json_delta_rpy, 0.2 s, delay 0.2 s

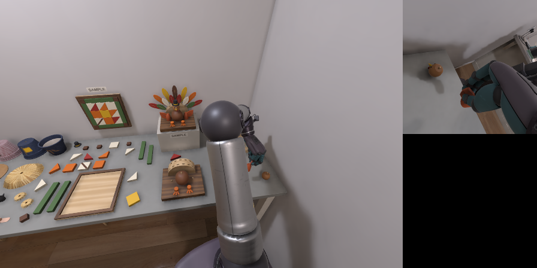R 373 -260 126, -12 13 -98, -93 -35 7, 1, tips 15 38 124, 24 54 125, 6 54 125, -10 42 56, -22 42 51. Base. Head -20 40. Camera 22 124 681, 72 -26 -64, -34 -94 0

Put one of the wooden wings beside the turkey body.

{"arm": {"position": {"x": 3.7, "y": 19.7, "z": 8.4}, "rotation": {"roll": 0.2, "pitch": -0.9, "yaw": 7.8}, "grip": 0.00}}
